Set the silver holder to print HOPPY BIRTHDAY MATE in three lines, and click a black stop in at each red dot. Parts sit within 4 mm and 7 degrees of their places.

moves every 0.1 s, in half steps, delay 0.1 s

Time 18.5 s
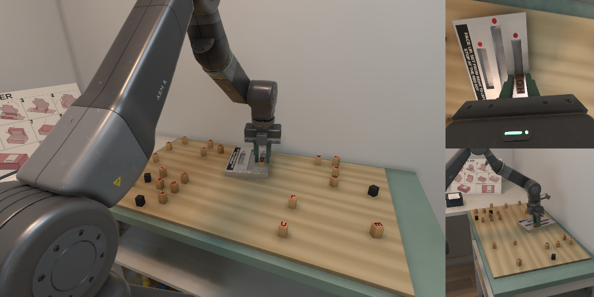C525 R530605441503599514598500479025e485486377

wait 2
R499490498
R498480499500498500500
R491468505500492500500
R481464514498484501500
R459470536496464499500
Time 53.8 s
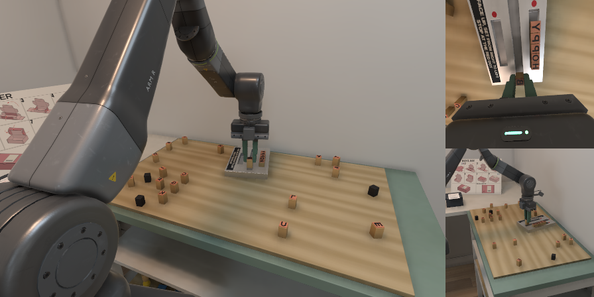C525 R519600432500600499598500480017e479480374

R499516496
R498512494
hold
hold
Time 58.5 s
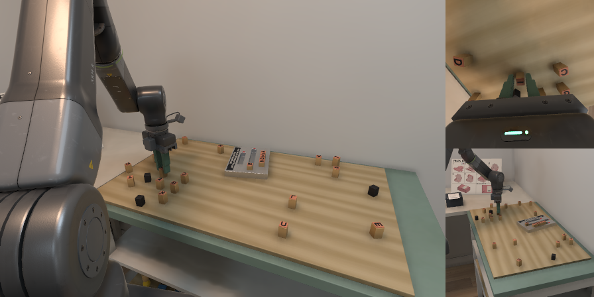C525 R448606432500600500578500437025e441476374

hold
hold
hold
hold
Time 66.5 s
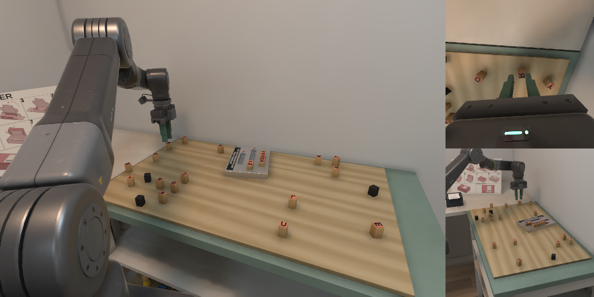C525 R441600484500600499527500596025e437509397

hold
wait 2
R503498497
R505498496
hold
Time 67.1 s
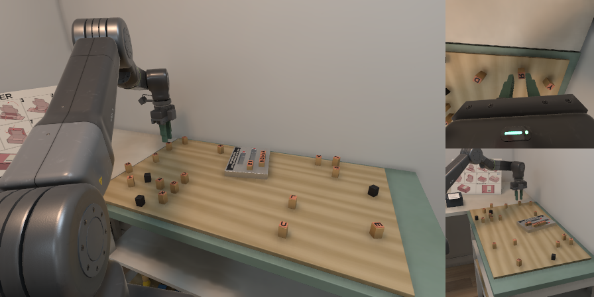C525 R441600484500600500527500596025e438509397

hold
hold
R499500502
R497504505500502500500
R497510503
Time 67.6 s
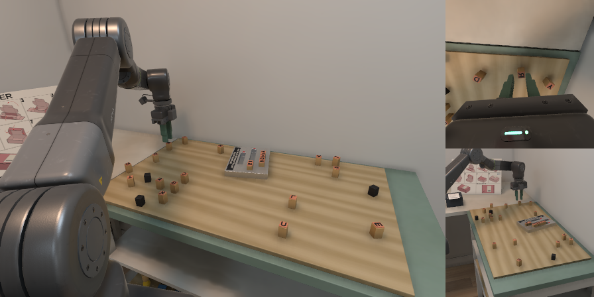C525 R442600484500600500527500596025e438509397

R498514501
R501518498
R501520498
R501516498
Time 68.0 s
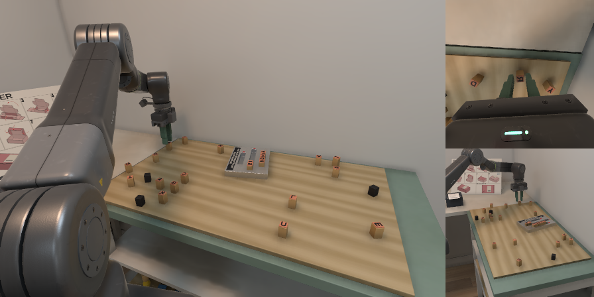C525 R441603485500600500528500596025e437511398

R502508499
hold
R501498498
R501498498501500502475
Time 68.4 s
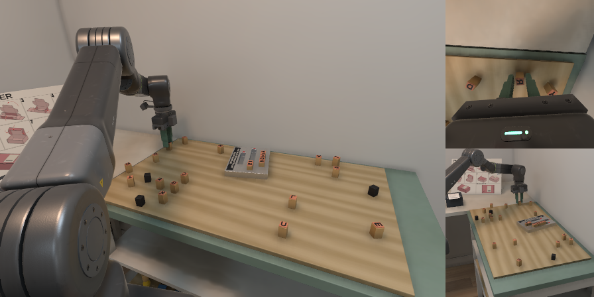C525 R441606485500600500528500596025e437513399

hold
R501498498
hold
hold
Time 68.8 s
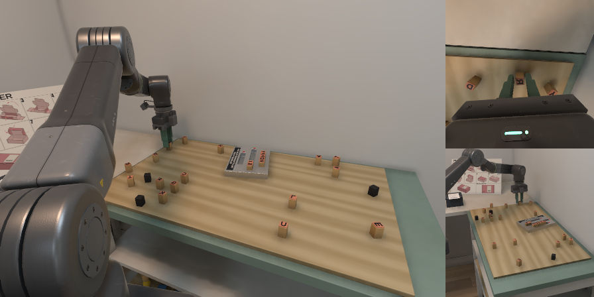C525 R441606485499600500528500596025e438513399

hold
hold
hold
R501486498
R501474498
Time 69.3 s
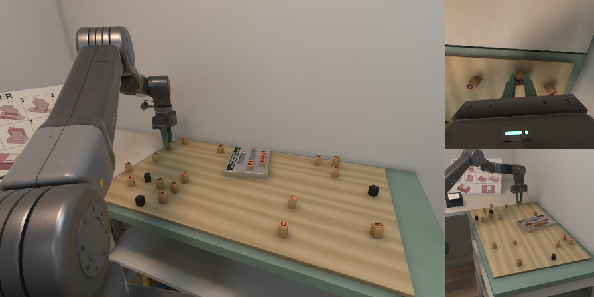C525 R441606485500600500528500596017e437513399

R505458496502502499500
R512450492500508500500
R537452476500520500500
R564460462500534500500
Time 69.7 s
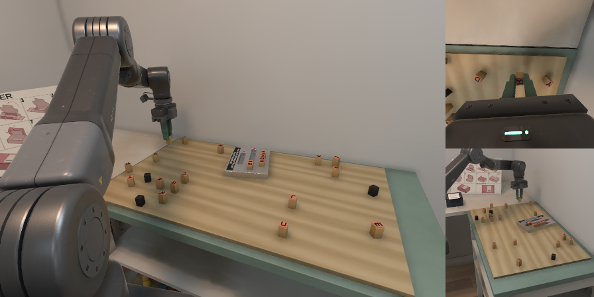C525 R443597484500600500532500595017e438508397

R589474450500546500500
R603490441498554501500
R610498437498558501500
R610498437500558500500
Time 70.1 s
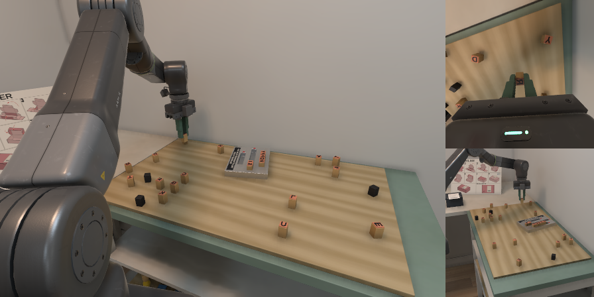C525 R463593473499600500563500577017e447496391

R608498437499558498500
R608498437499558498500
R608498437500558500500
R608498437500558500500
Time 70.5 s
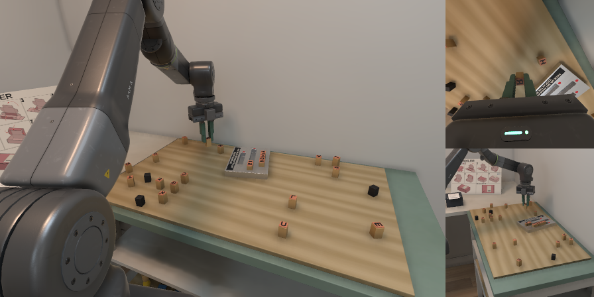C525 R486593460500600500590500543017e460487385

R605498439500556500500
R601498442500554500500
R590500447498550499500
R576504456498542499500
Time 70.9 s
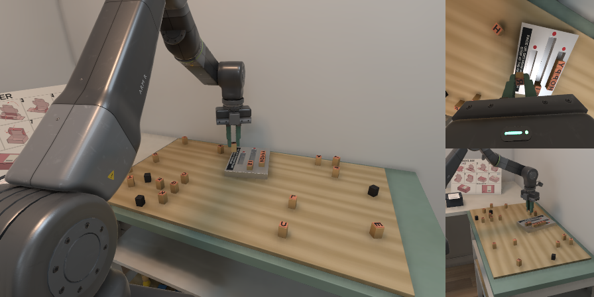C525 R509593447499600501600501502017e472483379

R555508467500530500500
R539512476502520499500
R521510485499512498500
R508506493499506498500
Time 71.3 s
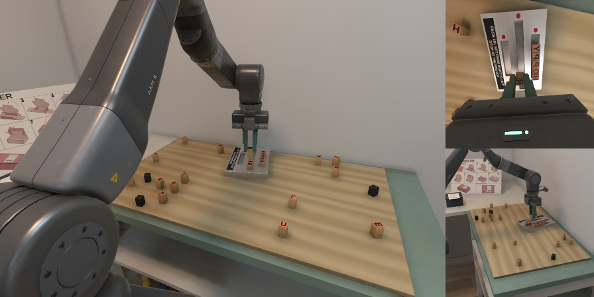C525 R520595441500600500598500481017e479483376

R501500498500502500500
R499498498
hold
hold
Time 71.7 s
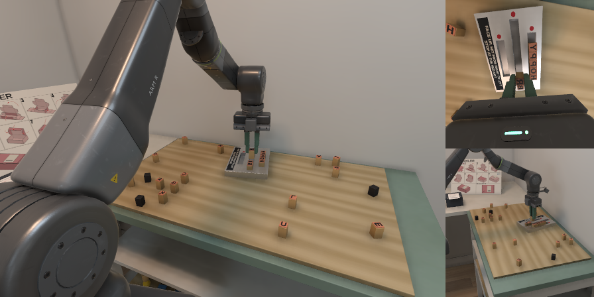C525 R521596441500600500598500480017e480483377

hold
hold
R496498499
hold
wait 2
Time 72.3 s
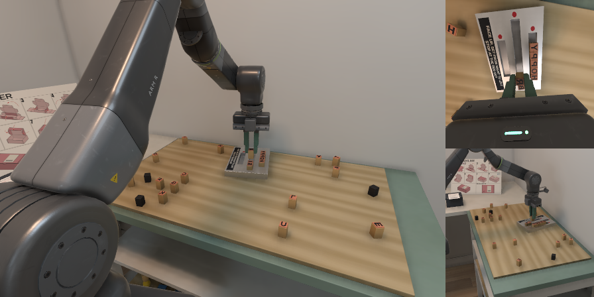C525 R520596441500600500598500480017e480483377

R499506498
R499516498
R499522498
R499524498
R497524497
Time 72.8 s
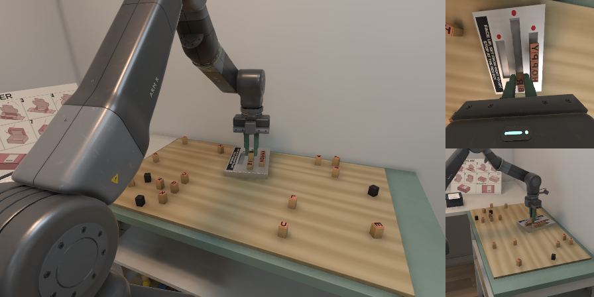C525 R520599441500600500598500480017e480485378

R497522497
R499516496
R498512494
hold
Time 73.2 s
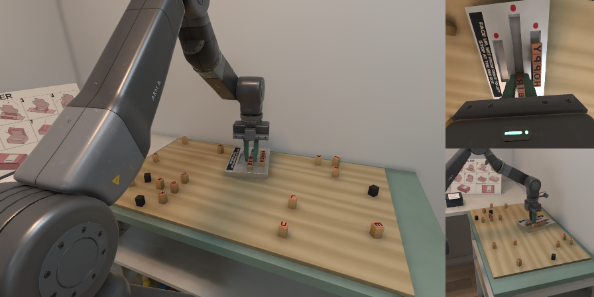C525 R520604440500600500598500480017e481487379

hold
hold
R499500498500500500510
R499500498500500500508
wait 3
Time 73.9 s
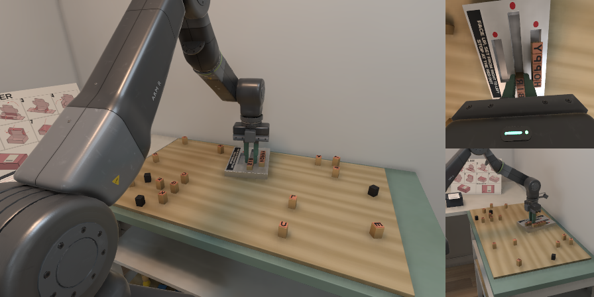C525 R520604440500600500598500480025e481487380

hold
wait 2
R498490499
R497480497
R490470495500502500500
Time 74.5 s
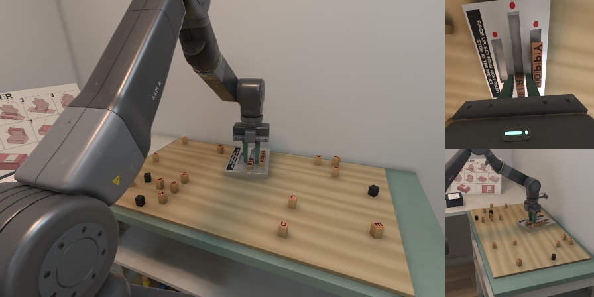C525 R520604440500600500598500480025e481487379

R475464493500508500500
R443468486500518500500
R412476479500528500500
R389486473500536500500
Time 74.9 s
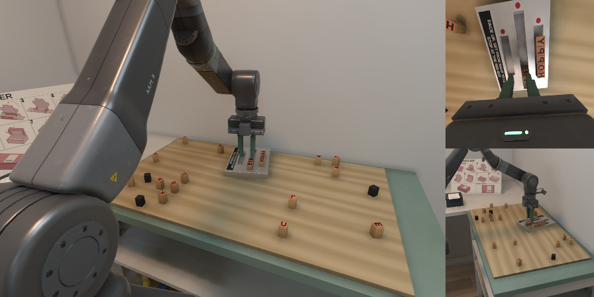C525 R514598439500600500596500473025e477481376

R380494472500540500500
R376498471500542500500
R375500469500542500500
R375500469501542502500
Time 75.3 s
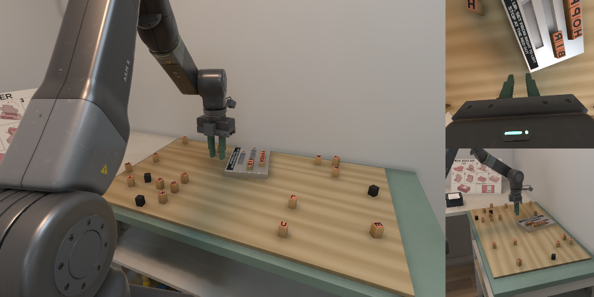C525 R489596433500600500585500447025e463473371

R378498471501542502500
R378498471500542500500
R377500469500542500500
R380498470501540502500
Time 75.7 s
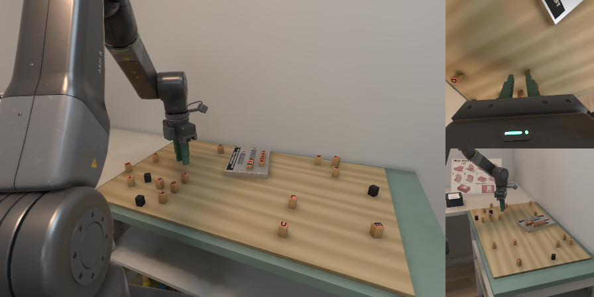C525 R463596427501600500564500423025e449468366

R385498473499538502500
R398502475499536502500
R413506476501530502500
R436510482501522502500
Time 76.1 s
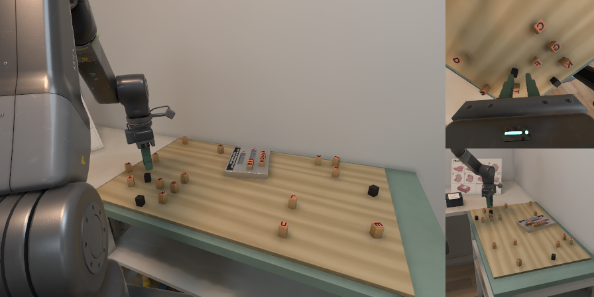C525 R438596421500600500540500408025e436467362

R457514488501516502500
R477514492500510500500
R490508495
R497502497
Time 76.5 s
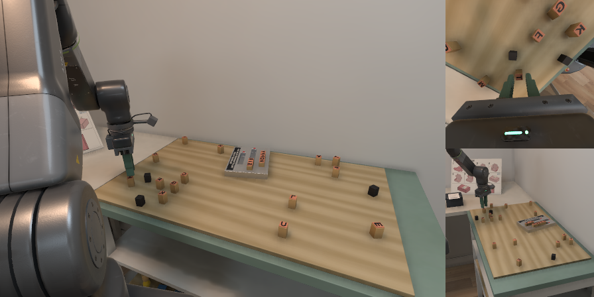C525 R427599419500600500528500404025e430468361

hold
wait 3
R504500499
hold
R503498497
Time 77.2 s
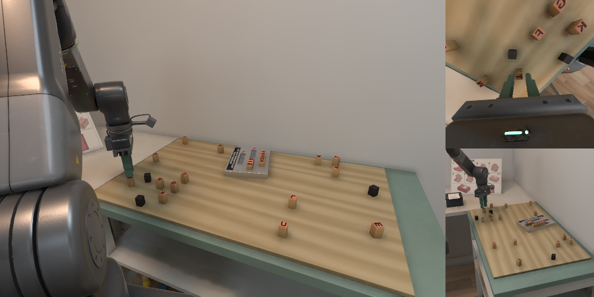C525 R427600418500600500528500404025e430468361

hold
hold
hold
R500506500
R501514502
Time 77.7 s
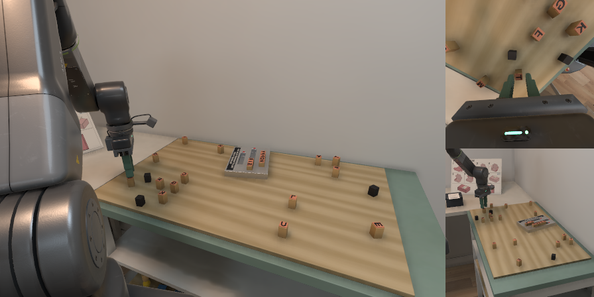C525 R427600418500600500528500404025e430468361

R500520500
R500522500
R501518498
R501512498
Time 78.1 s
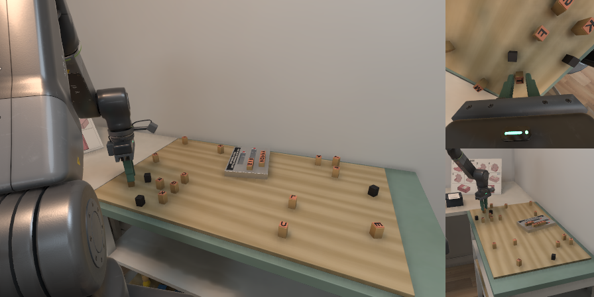C525 R427605419500600500528500404025e429470364

R501504498501502502500
hold
R501498498500500500500
R501498498500500500475
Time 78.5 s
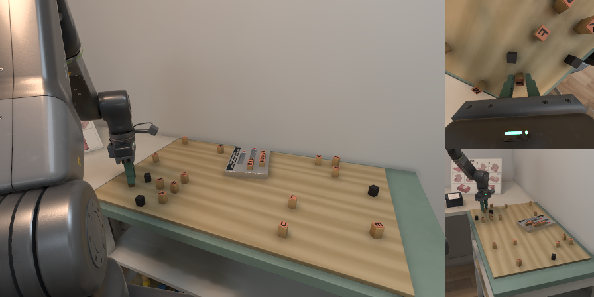C525 R427606419500600500527500404025e429471365

hold
hold
hold
hold
hold
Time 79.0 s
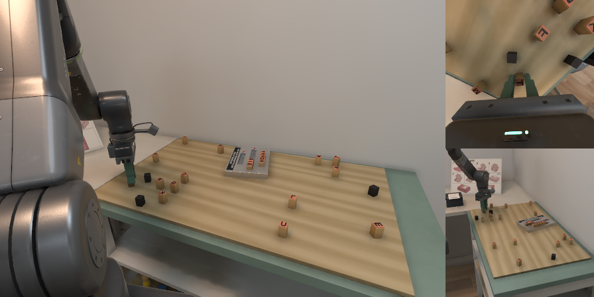C525 R427606419500600500527500404017e429471365

hold
hold
R499488498
R501474498
R506460498500498500500
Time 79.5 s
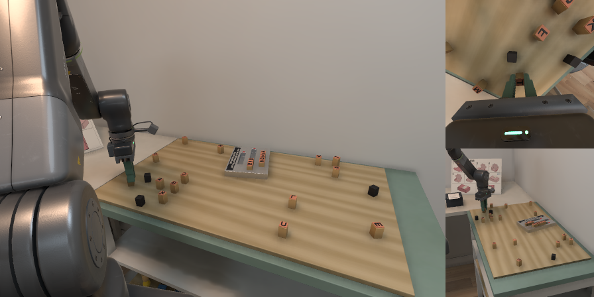C525 R427604419500600500527500404017e429471365

R515452502500494500500
R543452512500486500500
R577458518500476500500
R606476526500466500500
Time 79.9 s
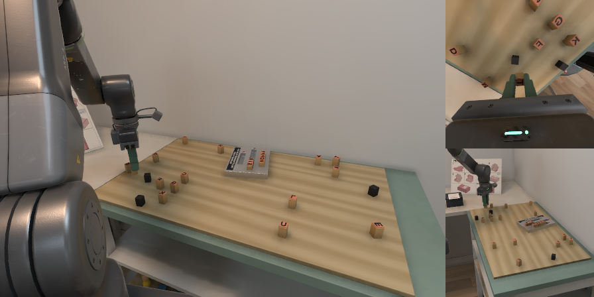C525 R433595421500600500534500406017e433466360

R623490531500460500500
R630498535502458499500
R630500533501456498500
R630500533501456498500
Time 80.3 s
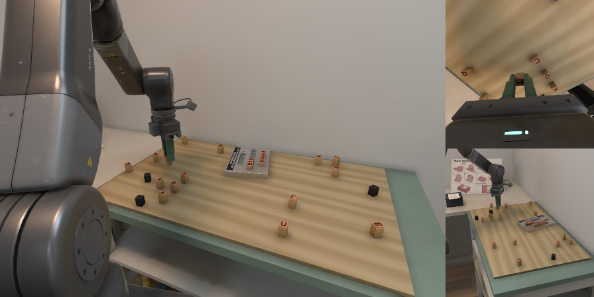C525 R459593428499600500560501420017e446467364

R630498533499458498500
R630498533499458498500
R630500533500456500500
R625500533502456499500
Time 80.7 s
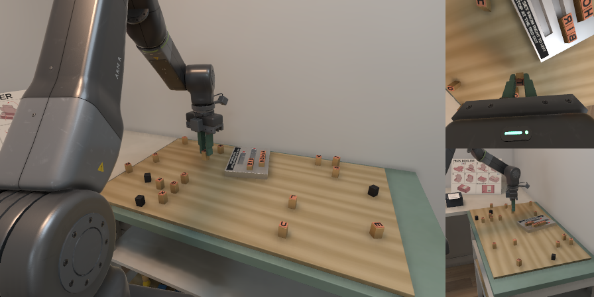C525 R487593436500600500582500443017e460472370

R621500532502460499500
R607500528501464498500
R591502524501468498500
R568508517499476498500
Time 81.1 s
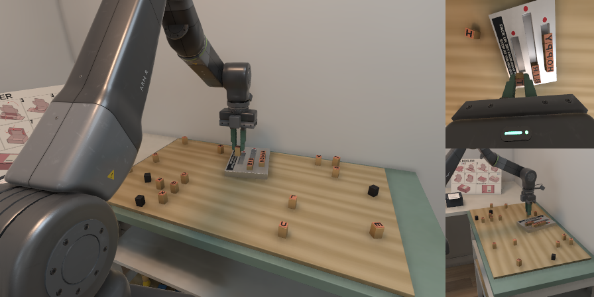C525 R512593442500600500595500469017e474480376

R547512511500484500500
R525510507
R509504503502496499500
R502500499
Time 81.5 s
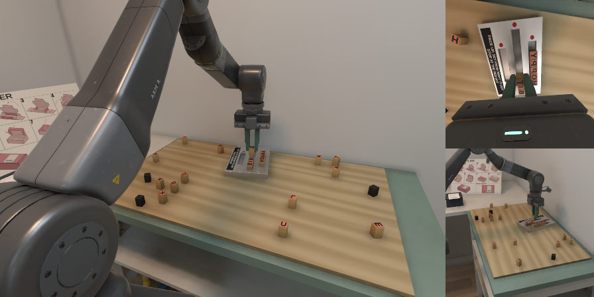C525 R522596445499600500598501479017e480486379

hold
hold
R498498499
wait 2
R496498499
hold
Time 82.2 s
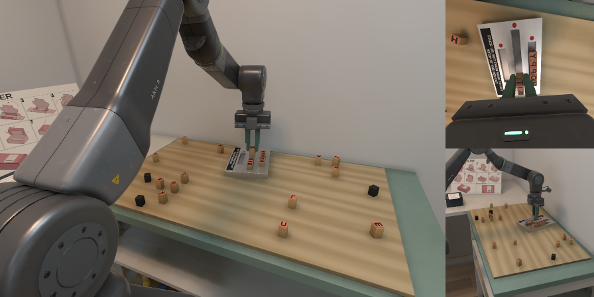C525 R522596445500600500598500480017e480486379

R496498499
hold
hold
hold
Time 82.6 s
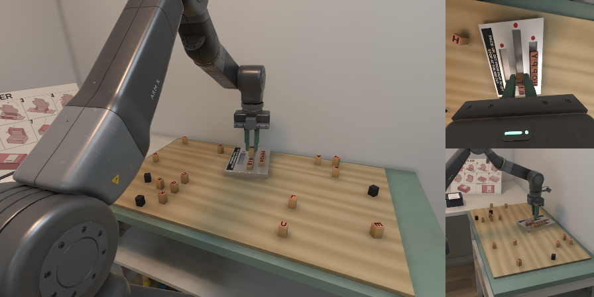C525 R521596445500600500598500480017e480486379

R499506498
R500516500
R500522500
R499524498
R499524496
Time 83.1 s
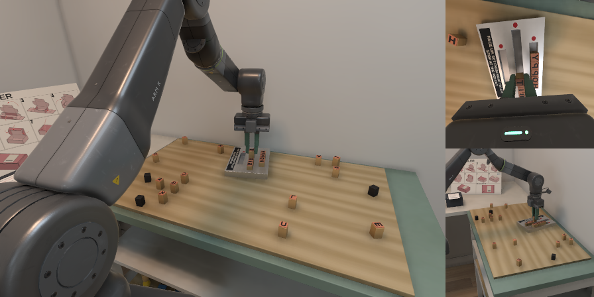C525 R521599446500600500598500480017e481488380

R499520496
R499516496
R498512494
hold
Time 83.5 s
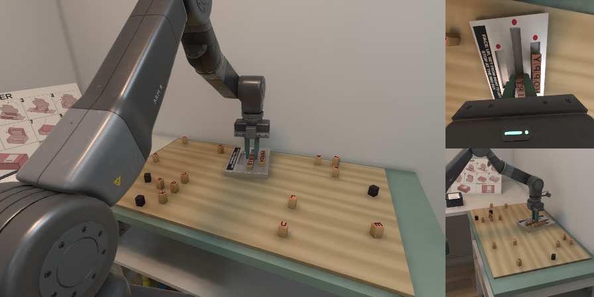C525 R521604445500600500598500480017e481490381

hold
hold
R498500499498500501510
R498500499498500501508
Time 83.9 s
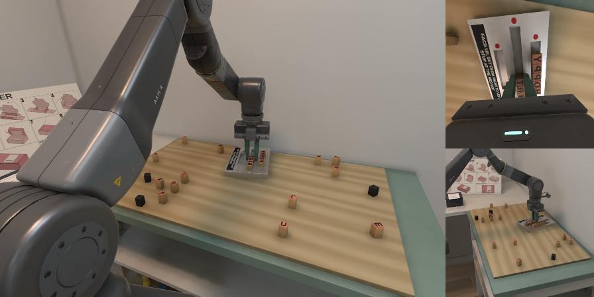C525 R521604445500600500598500480017e481490382

hold
hold
hold
R499498498
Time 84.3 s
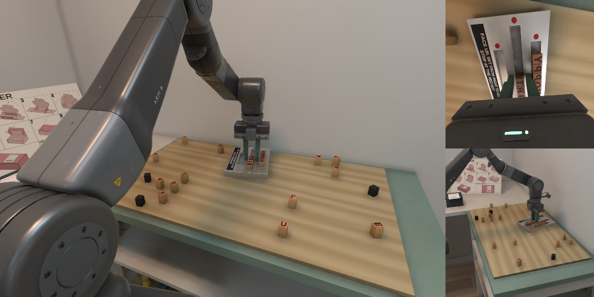C525 R521605445500600500598500480025e481490382

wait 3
R499490498
R498480499
R491470505502492499500
R481464519502482499500
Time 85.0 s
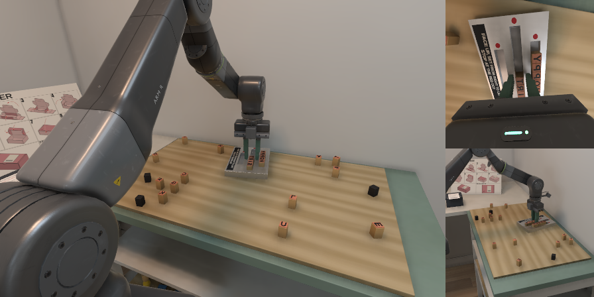C525 R521603445499600500598500480025e481489381

R460468540499464498500
R441478560499444498500
R428488572500432500500
R427494575500428500500
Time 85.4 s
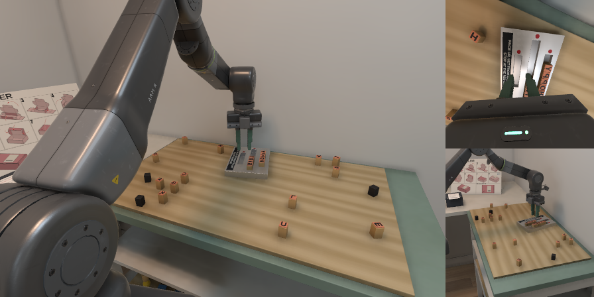C525 R513597453500600500600500506025e476489383

R431502569500432500500
R438506563500440500500
R452510548501452502500
R466516533502466501500
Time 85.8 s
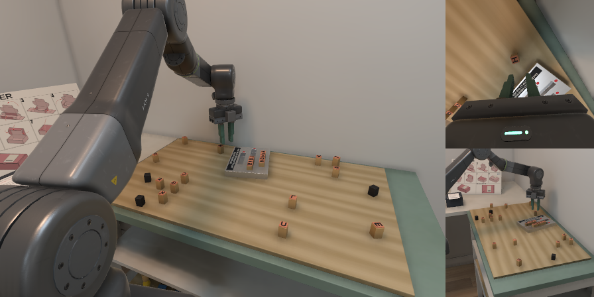C525 R499597468500600499585500553025e468498391

R481514519502482499500
R492506507500492500500
R498502501
hold
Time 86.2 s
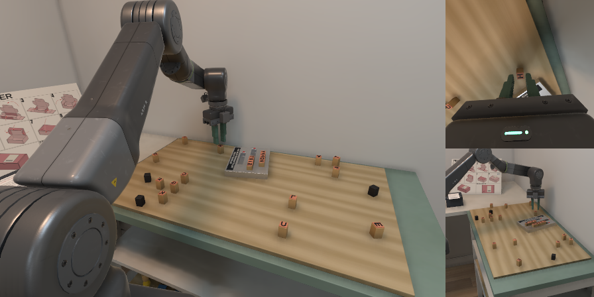C525 R494600474500600500574500567025e465502394

R499498498
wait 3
R501498498
hold
hold
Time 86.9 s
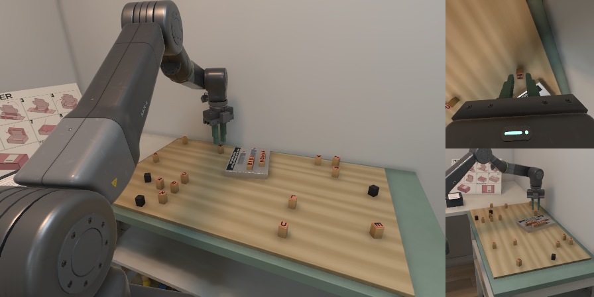C525 R494600474500600500574500567025e466503394

hold
R499506498502498499500
R499514498
R498520501
R500522500
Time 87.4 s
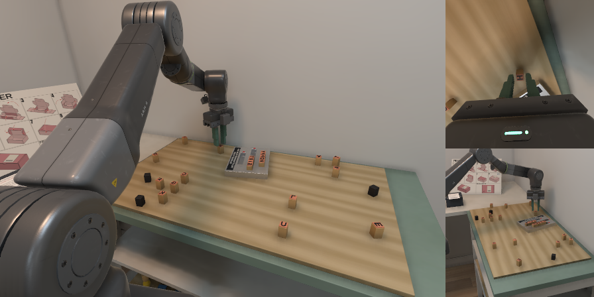C525 R494602474500600500573500568025e466503394

R499518498
R499512498
R499506498
hold
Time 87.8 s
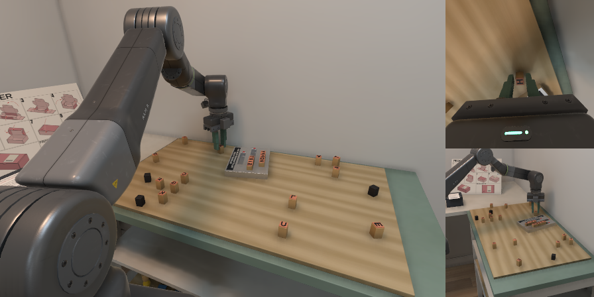C525 R494606474500600500574500568025e466505395

hold
R499496498500500500475
hold
R499498498
hold
